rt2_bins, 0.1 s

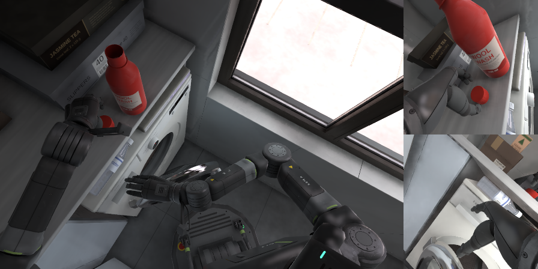R 332 267 863, 18 36 -92, 41 82 40, 96, tips 15 -12 123, 21 106 124, 3 110 124, -15 125 114, -28 105 102. L 537 329 1083, 14 0 -99, -99 5 -14, 62, tips 15 -8 125, 24 -86 126, 6 -85 125, -10 -40 66, -21 -39 60. Camera 220 185 1699, 31 -19 -93, -27 -96 10

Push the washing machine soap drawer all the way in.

0 123 123 132 128 128 128 0 128 128 128 128 128 128 128 128 128 129 123 131 128 128 128 127 127 123 128 128 128 86 128 128 128 128 128 128 128 128 128 128 128 128 128 128 128
